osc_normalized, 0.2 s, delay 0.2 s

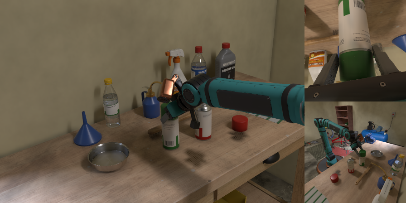R 757 -3 136, 71 -6 -71, 1 100 -8, 65. Camera -91 660 707, 75 -51 -43, -59 -81 -6

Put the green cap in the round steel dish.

[0.000, 0.004, -0.001, -0.116, 0.004, 0.002, -0.07]
